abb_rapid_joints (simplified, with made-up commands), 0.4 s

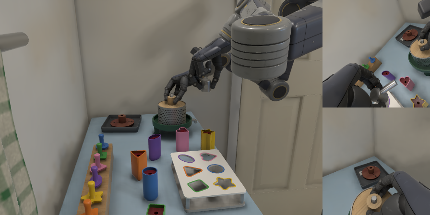R joints 42 15 -63 109 -7 -68 76, 527 -107 141, 37 47 -80, 79 -61 0, 25, tips 16 24 124, 24 64 126, 6 65 125, -10 43 56, -22 41 51. L joints 34 80 -82 127 49 -102 85, 401 89 251, 0 0 -100, -100 -3 0, 21, tips 15 -26 124, 24 -62 126, 6 -62 126, -10 -43 56, -22 -42 51. Torso joints 608. Base. Camera 403 869 444, 16 -93 -32, -99 -16 -2
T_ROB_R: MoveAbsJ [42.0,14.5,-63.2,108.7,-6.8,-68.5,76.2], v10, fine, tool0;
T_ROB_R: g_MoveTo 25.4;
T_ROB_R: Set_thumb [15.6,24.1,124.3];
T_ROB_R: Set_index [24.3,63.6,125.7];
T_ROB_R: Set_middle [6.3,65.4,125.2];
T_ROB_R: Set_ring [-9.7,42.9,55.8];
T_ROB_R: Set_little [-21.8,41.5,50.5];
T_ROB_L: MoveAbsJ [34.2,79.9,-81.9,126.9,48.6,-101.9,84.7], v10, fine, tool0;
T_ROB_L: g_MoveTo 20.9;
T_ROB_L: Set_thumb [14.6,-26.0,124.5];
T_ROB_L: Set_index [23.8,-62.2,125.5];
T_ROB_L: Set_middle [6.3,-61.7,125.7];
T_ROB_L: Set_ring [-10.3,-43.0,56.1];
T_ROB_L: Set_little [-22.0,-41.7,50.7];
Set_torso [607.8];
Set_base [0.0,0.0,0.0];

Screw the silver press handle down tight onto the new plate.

T_ROB_R: MoveAbsJ [42.5,14.3,-63.0,110.0,-6.3,-69.6,75.3], v20, fine, tool0;
T_ROB_R: g_MoveTo 41.0;
T_ROB_R: Set_thumb [15.5,15.4,124.4];
T_ROB_R: Set_index [24.5,76.3,125.7];
T_ROB_R: Set_middle [6.5,76.2,125.3];
T_ROB_R: Set_ring [-9.7,41.9,57.8];
T_ROB_R: Set_little [-21.4,41.2,50.7];
T_ROB_L: MoveAbsJ [34.2,80.0,-81.8,126.9,48.6,-102.0,84.7], v10, fine, tool0;
T_ROB_L: g_MoveTo 6.0;
T_ROB_L: Set_thumb [16.3,-37.9,121.6];
T_ROB_L: Set_index [22.0,-53.3,122.2];
T_ROB_L: Set_middle [6.2,-57.6,124.1];
T_ROB_L: Set_ring [-10.4,-43.3,56.0];
T_ROB_L: Set_little [-21.6,-41.7,50.6];
